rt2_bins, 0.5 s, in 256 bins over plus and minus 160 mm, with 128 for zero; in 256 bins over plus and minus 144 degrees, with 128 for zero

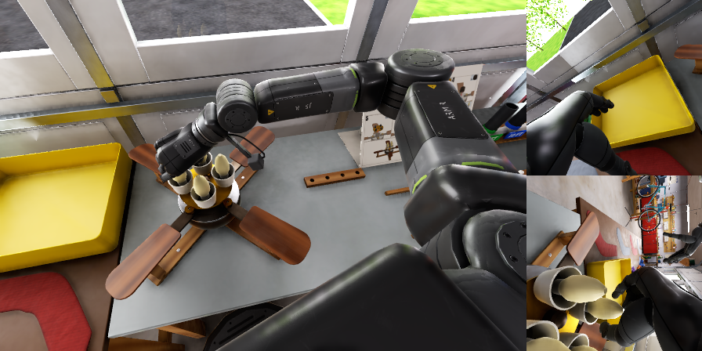R 449 -21 232, 57 20 -80, -33 95 0, 26, tips 15 18 124, 15 75 125, 6 43 74, -10 40 66, -22 40 58. L 446 351 325, 0 0 -100, -100 0 0, 96, tips 15 12 123, 21 -106 124, 4 -106 125, -13 -107 122, -28 -104 102. Base. Head -28 52. Camera 60 -34 643, 54 -29 -79, -47 -88 0

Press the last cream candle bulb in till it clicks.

0 121 123 128 118 154 125 185 128 128 128 128 128 128 128 128 128 128 128 128 128 127 129 128 128 128 128 128 128 0 128 128 128 128 128 128 128 128 128 128 128 128 128 128 128 128 128 128 128 128
